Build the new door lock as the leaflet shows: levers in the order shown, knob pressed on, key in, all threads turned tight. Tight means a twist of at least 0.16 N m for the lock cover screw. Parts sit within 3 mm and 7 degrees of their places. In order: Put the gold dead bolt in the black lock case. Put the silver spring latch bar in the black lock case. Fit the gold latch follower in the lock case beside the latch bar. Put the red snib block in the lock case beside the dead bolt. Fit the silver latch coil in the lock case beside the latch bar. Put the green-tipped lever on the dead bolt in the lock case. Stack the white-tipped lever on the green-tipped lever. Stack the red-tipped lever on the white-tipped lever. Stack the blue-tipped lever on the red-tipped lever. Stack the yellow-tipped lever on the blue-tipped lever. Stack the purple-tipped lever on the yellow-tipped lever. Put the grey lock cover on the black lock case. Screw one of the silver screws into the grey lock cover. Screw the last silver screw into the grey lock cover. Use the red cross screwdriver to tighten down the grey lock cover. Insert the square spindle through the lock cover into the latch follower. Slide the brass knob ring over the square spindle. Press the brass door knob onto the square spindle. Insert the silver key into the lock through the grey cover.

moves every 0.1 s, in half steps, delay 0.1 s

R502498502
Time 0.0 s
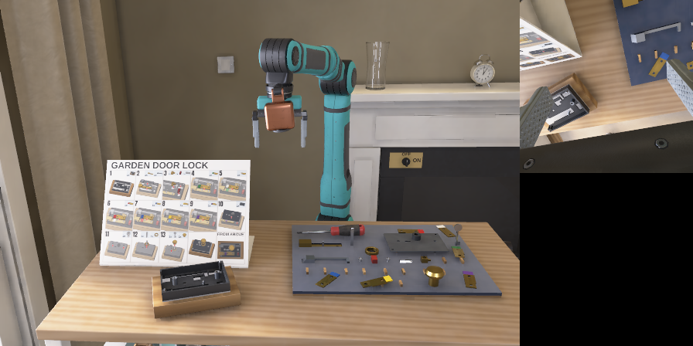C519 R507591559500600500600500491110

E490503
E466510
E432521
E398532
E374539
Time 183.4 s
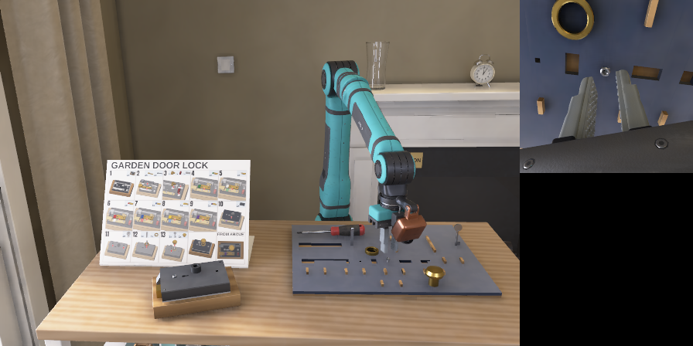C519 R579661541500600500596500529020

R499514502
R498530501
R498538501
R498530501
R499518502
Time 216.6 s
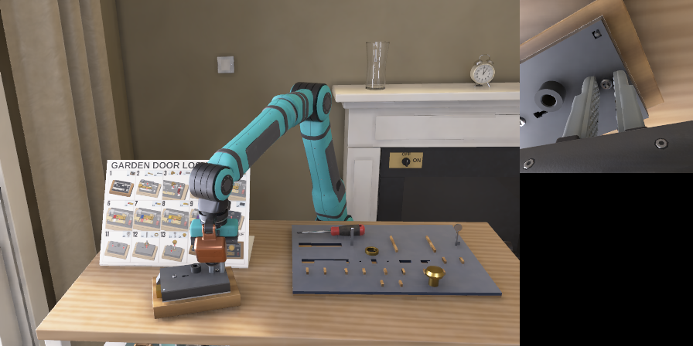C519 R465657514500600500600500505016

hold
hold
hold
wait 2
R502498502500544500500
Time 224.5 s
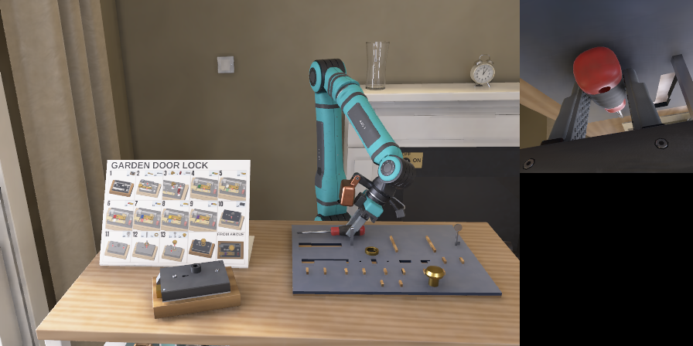C519 R559667582443582504492500400033

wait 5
R500486500500502498500
R498468498500502496500
R495428490499506492500
R488396477499510486500
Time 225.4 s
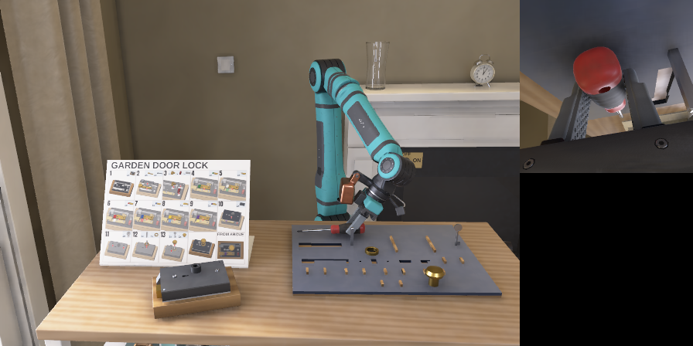C519 R558665582445583505492500400033

R469368445496518476500
R447362415494524466500
R424376389490530459500
R409398378488532457500
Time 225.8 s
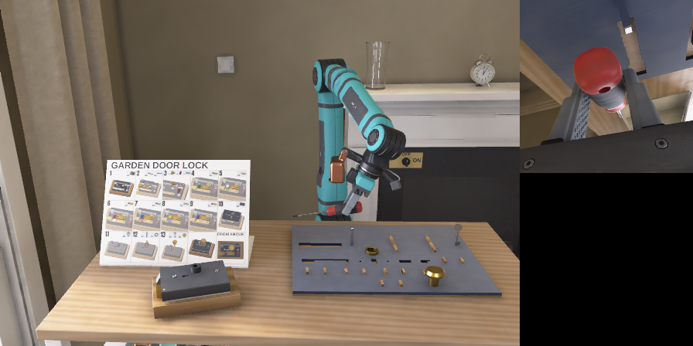C519 R553643572459591508481500402033

R396418372486532456500
R385430370483534455500
R376436373479534454500
R367438378476536455500
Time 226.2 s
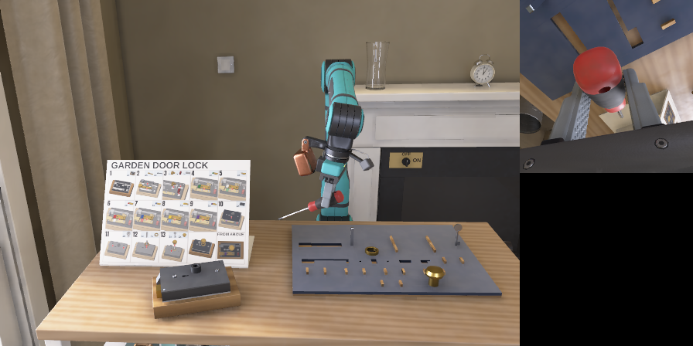C519 R535629549488599506461501408033

R360442388473536455500
R353444398471536456500
R348450410469536458500
R345452420466536460500
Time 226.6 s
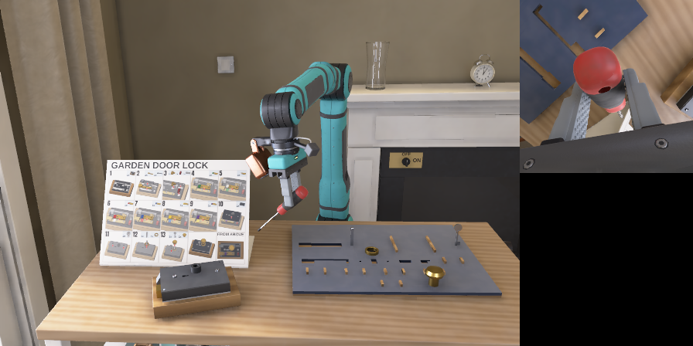C519 R511619529515598490443501418033

R343458432464538462500
R341462442462538464500
R341466454460538466500
R341472463458536468500
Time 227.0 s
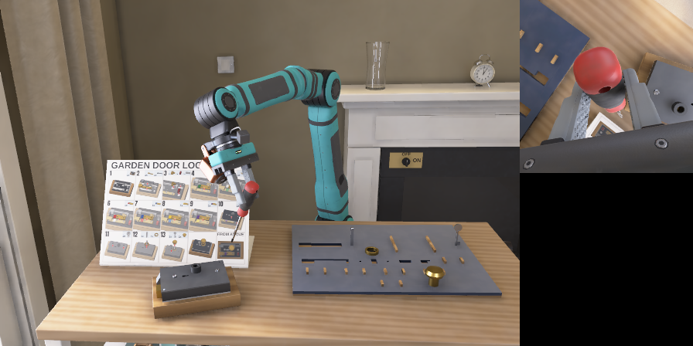C519 R486613519530590469428500430033

R342480468457536470500
R340490471458536472500
R355504469464530478500
R378518469474522486500
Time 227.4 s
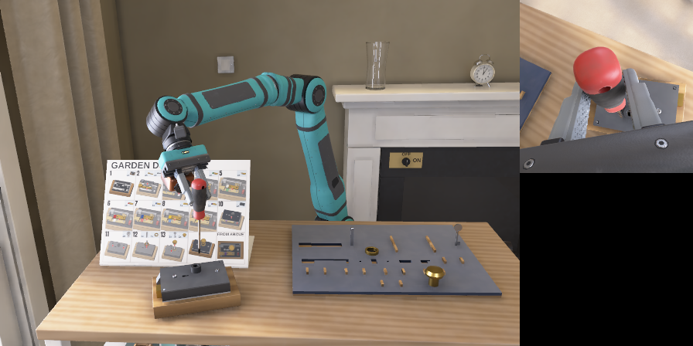C519 R455609512536570439414500449033

R421530474483514493500
R457534482
R488526492
R501514498
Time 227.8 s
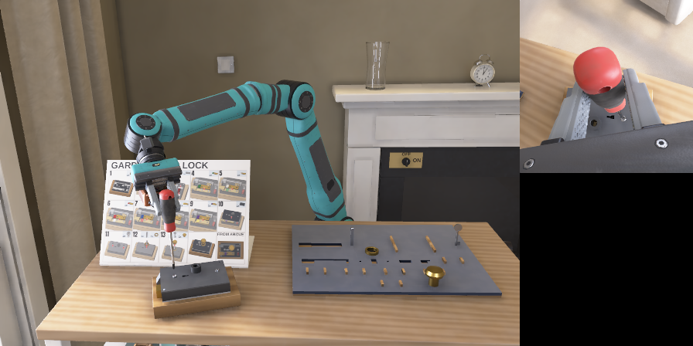C519 R440614507534562429410500456033

R504504502500500500500
hold
hold
R504496502
hold
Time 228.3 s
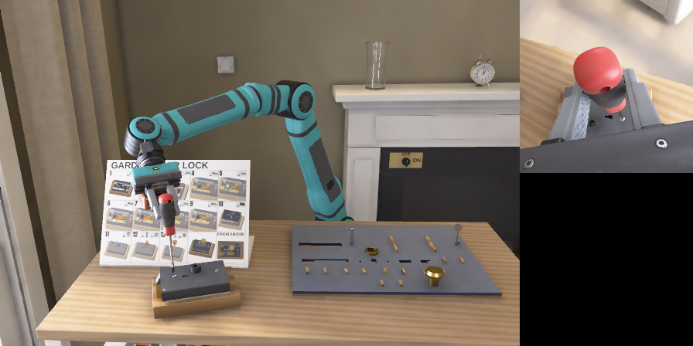C519 R440616507534562429410500456033

hold
R505494503
hold
R505494503
R504496502
hold
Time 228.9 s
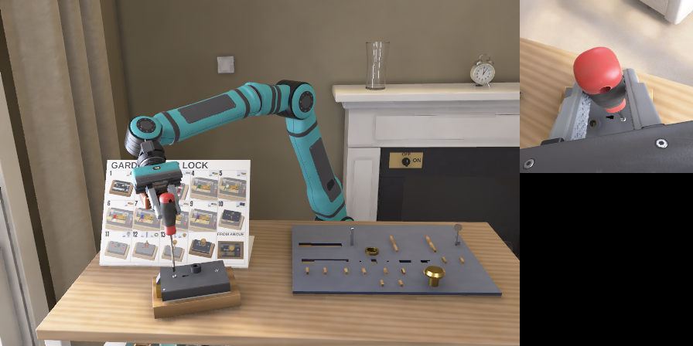C519 R441615507534562429410500456033

hold
E500498
E500483
E500464
E500452
E500459
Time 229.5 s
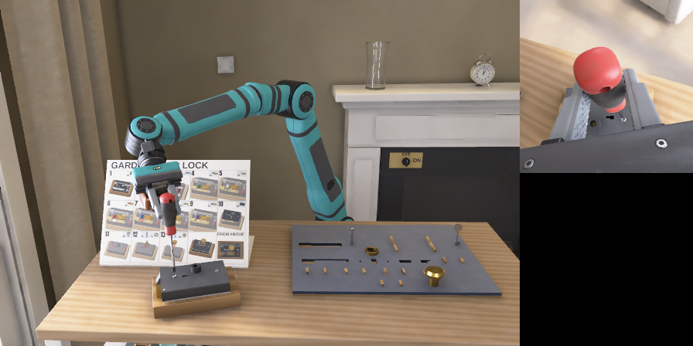C519 R441615507534562429410500456033

hold
hold
hold
hold
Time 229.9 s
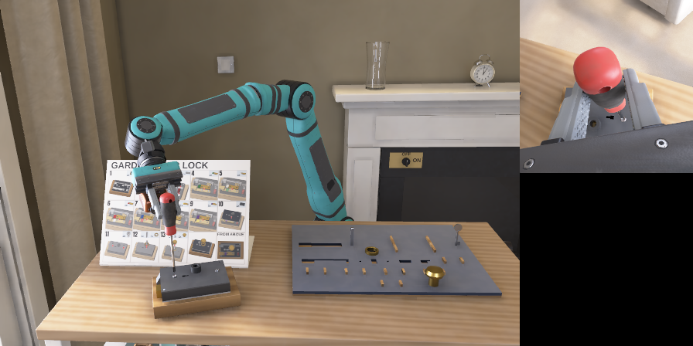C519 R441615507534562429410500456033

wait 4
R502500501
R502504501502500501500
R502508501
R502508501
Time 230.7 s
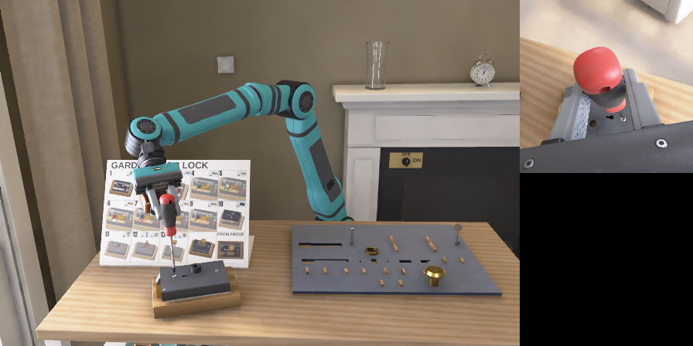C519 R441616507534562430410500456033

R504508502
R504508502
R504508502
R501506503
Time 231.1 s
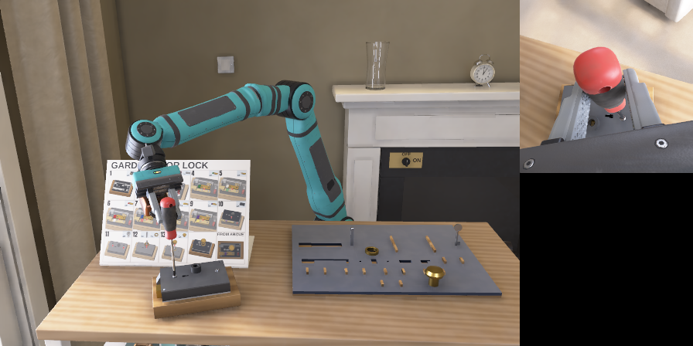C519 R441618507534563430410500456033

R501504503500500500500
R502496501
hold
hold
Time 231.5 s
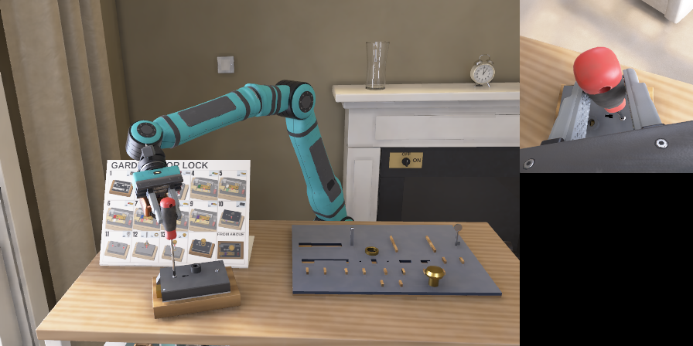C519 R441618507534562430410500456033

hold
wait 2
R501498503500506500500
R501500503500512500500
R501500503500520500500
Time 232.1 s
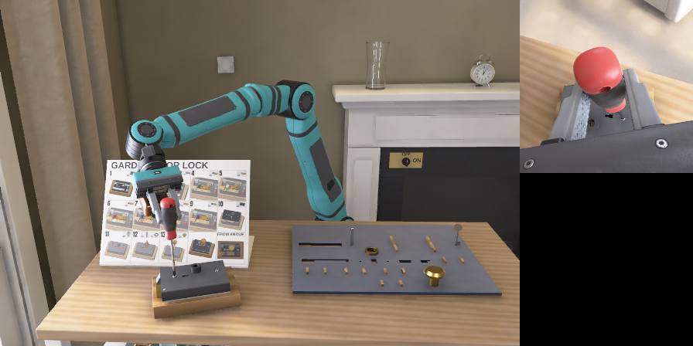C519 R441618507534563430410500457033

R502500501500526500500
R500500500500530500500
R500500500500532500500
R500500500502532501500
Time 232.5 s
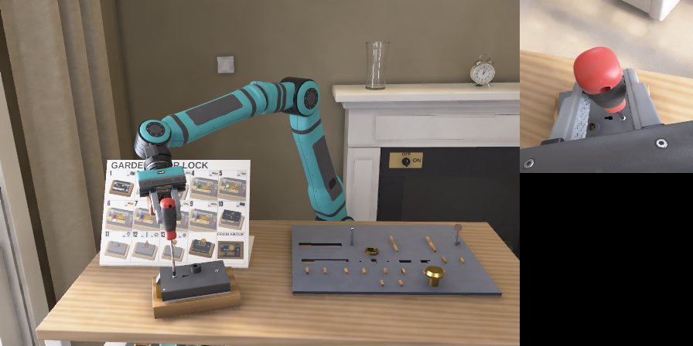C519 R440618507523562425405500470033

R499500502502532501500
R500500502500532500500
R500500502500532498500
R500500502502532498500
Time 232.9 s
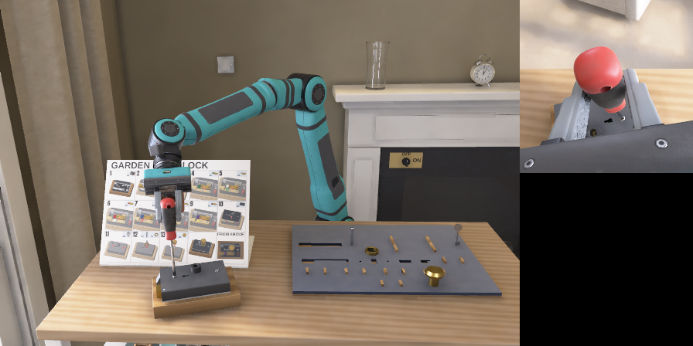C519 R440618507508562422401499489033

R502500502502530498500
R502500502502526498500
R502498504500522498500
hold
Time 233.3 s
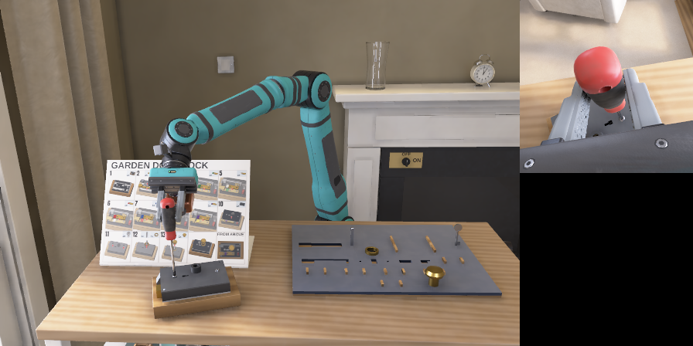C519 R440618507495562422400499506033

R502498502
hold
hold
R502500502500508500500
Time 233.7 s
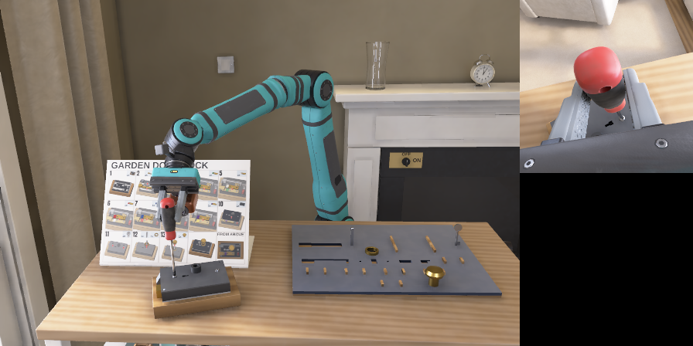C519 R439618507491562422401499511033

R502502502502512500500
R502504502502518500500
R500504502502520498500
R500504502500520498500
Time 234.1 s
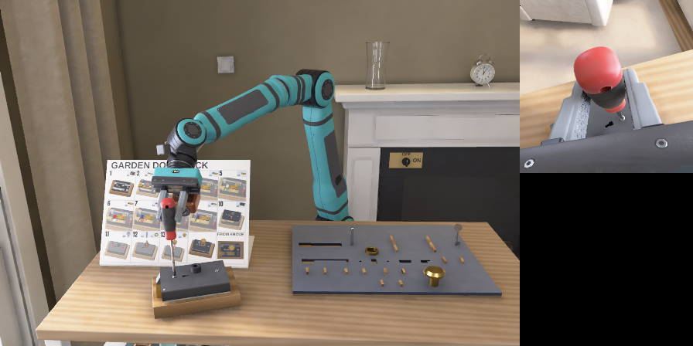C519 R440618507486562423401499516033

R500502502500518498500
R502502500502514498500
R502502500
hold
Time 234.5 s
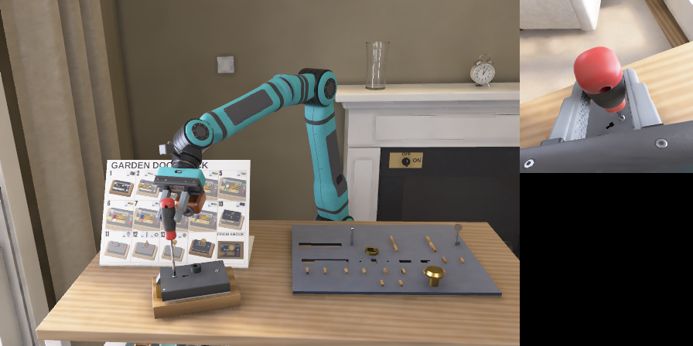C519 R439618507479562424403499526033

R502502501499502498500
hold
hold
hold
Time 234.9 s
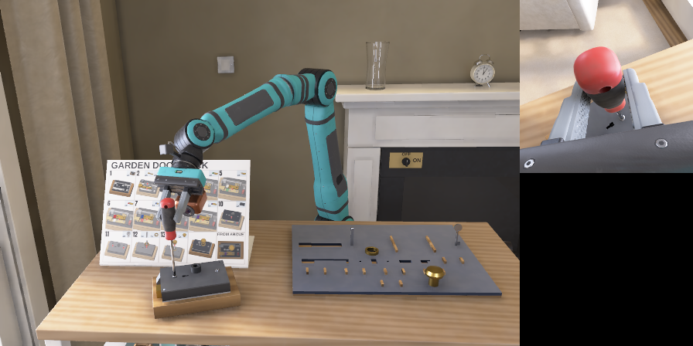C519 R439618507478562425404499527033

R502500501501488498500
R502494501501476498500
R502484501501474498500
R507470503500482500500
R523446506498478500500
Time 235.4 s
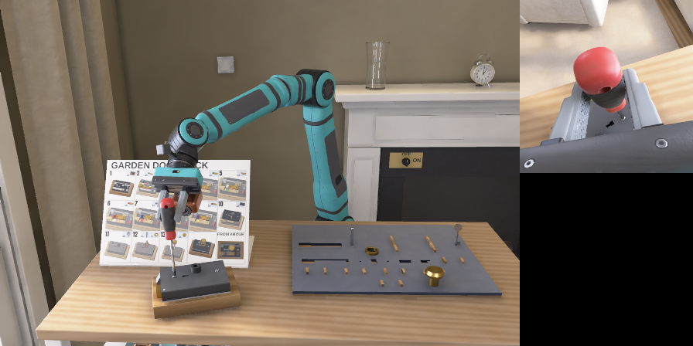C519 R439618507486563423402500517033

R546434511498466500500
R581446520500446500500
R612470526500434500500
R624500529498432500500
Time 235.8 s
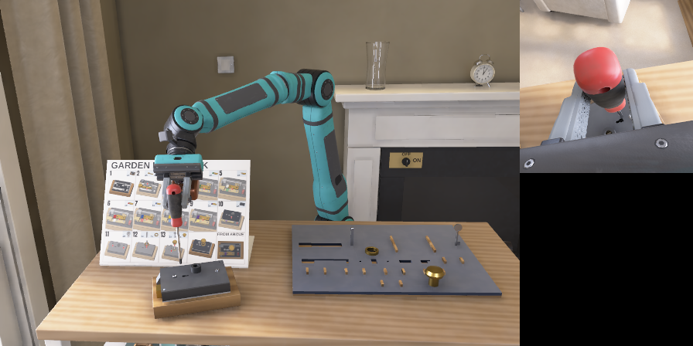C519 R446610508500563422400500500033

R614522526498440500500
R578534519500460500500
R541538510
R515526506500492500500
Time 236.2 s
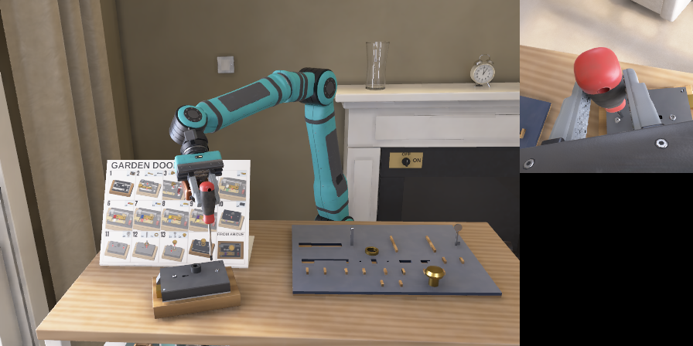C519 R463611512525562426405499468032

hold
hold
hold
hold
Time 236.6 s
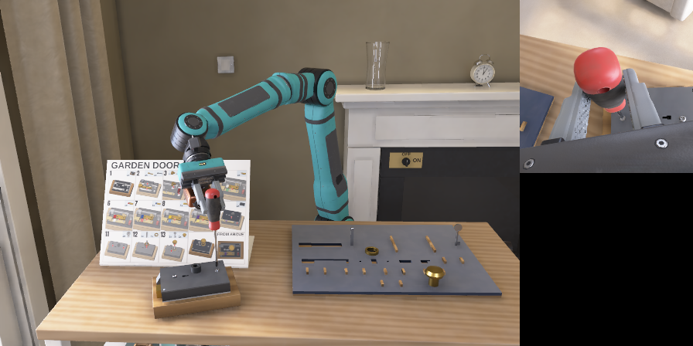C519 R466616513529562428408500462032

R502498501
R503500499
R503504499
R502506501
R501508503
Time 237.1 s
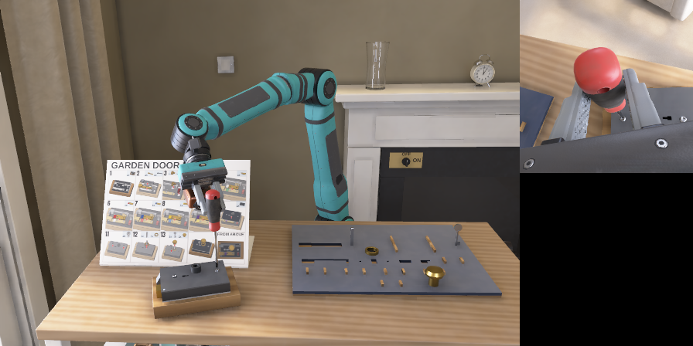C519 R466616512529562428408500462032

R501508503
R504508502
R504508502
hold
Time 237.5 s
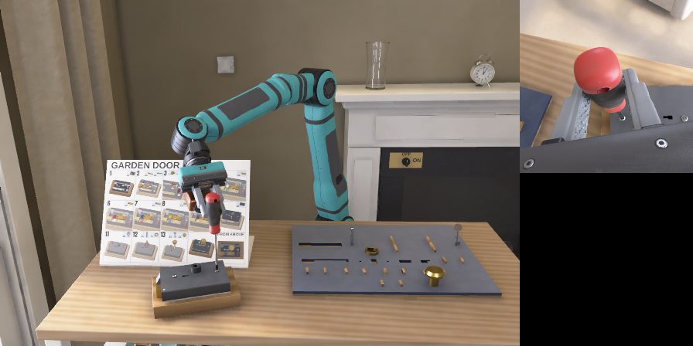C519 R466618512530562428407500462032

R502504501
R502498501
hold
hold
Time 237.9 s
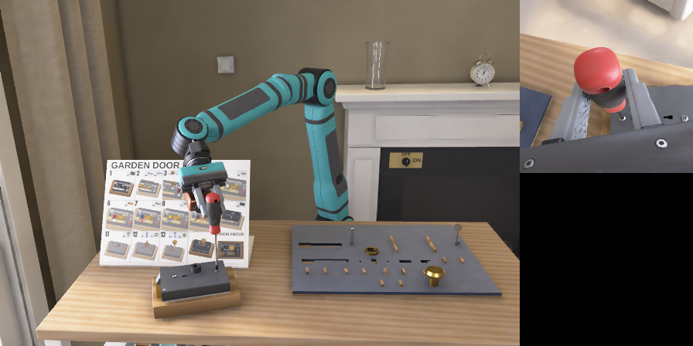C519 R466618512529562428407500462032

hold
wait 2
R502498501500506500500
R502500501500512500500
R502500501500520500500
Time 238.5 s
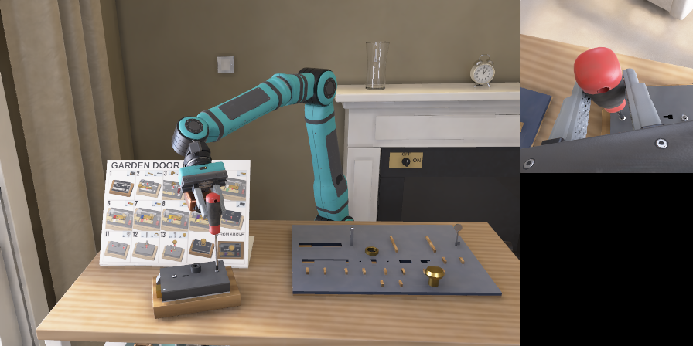C519 R466618512528562427407500464032

R499500502500526500500
R499500502501530498500
R499500502500532500500
R502500500502532500500
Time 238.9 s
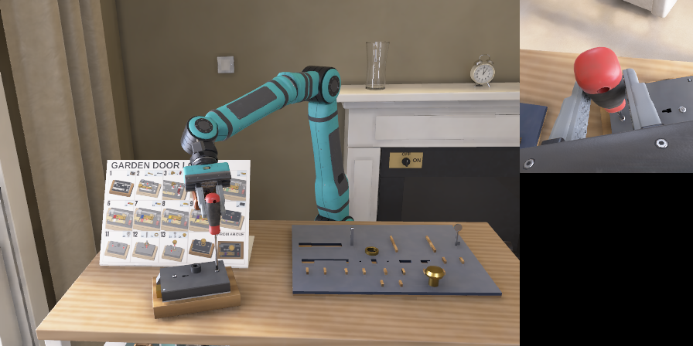C519 R466618512517562423402500478032

R502500500502532500500
R500500502502532498500
R500500502500532498500
R500500502500532498500
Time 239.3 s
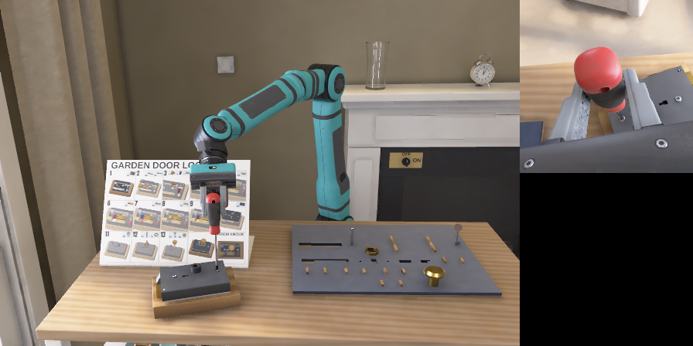C519 R465618512502562422400499497033

R502500502500532498500
R500500502502528498500
R502500502502522498500
R502500502502514498500
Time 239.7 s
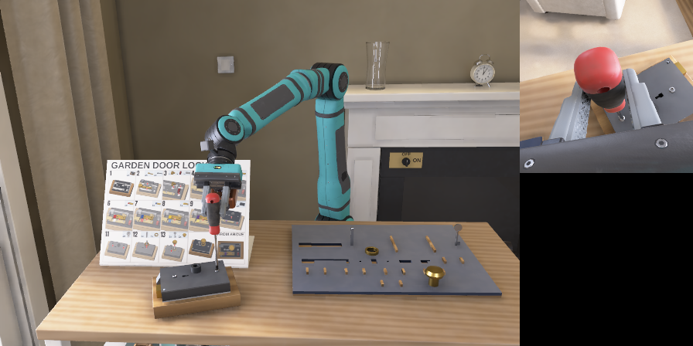C519 R465618512488562423401499514033

R502500502500508498500
hold
R502500502
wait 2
R502500502500508498500
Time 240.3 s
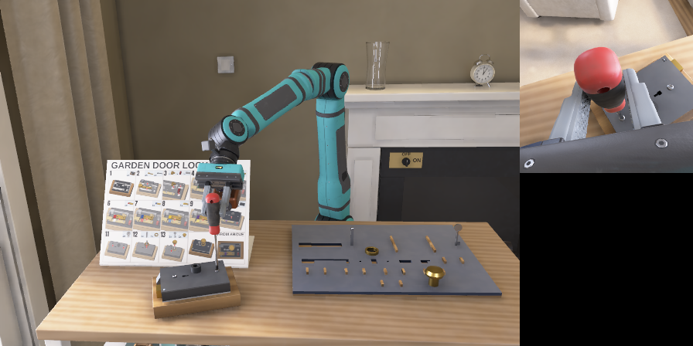C519 R465618512485562423402499518032

R502500502500512498500
R502500502502518498500
R502500502502520498500
R500502502501520498500
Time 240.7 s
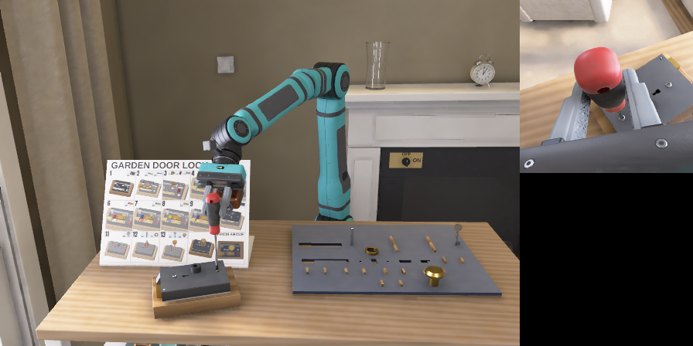C519 R465618512482562424403499523033

R501500502499518498500
R501500502499514498500
hold
hold
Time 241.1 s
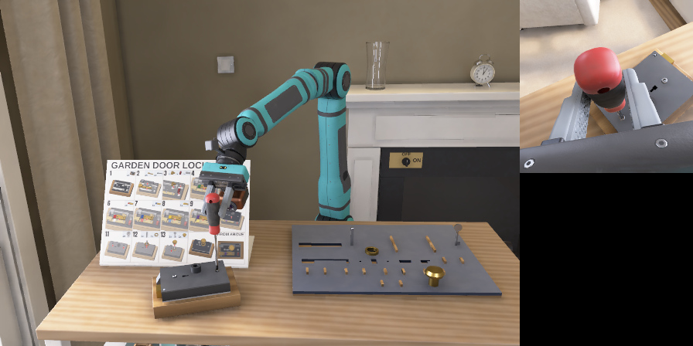C519 R465618512475562426405499532033

hold
R503498501499488498500
R504490501500474500500
R503474497502470499500
R505452496506476498500
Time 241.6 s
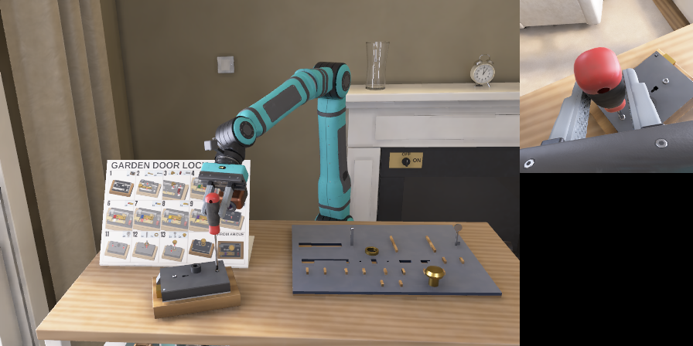C519 R465618512478562425404500528033

R519432502516478496500
R537426511524472497500
R558444521534462498500
R574474529540454499500
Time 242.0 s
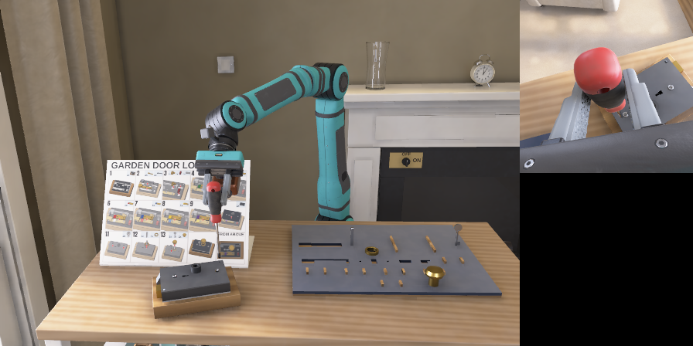C519 R466611512489567426401500515032

R588500530544450501500
R596514532544448504500
R604520534545446510500
R611524540545446511500
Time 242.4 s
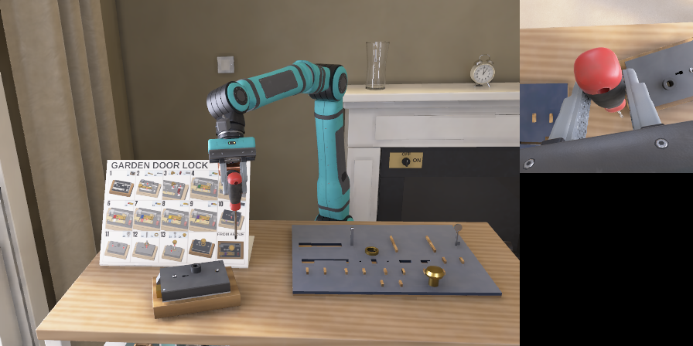C519 R481607517508584446401499485032

R618528549544446515500
R621532554542448518500
R626536566541448521500
R629538573541448525500
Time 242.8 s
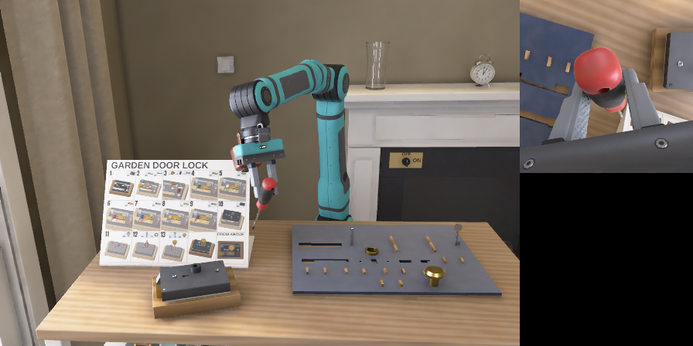C519 R500613524513595473411499455032

R630544582539448528500
R629546591537446531500
R629548602532448533500
R627550610530448535500
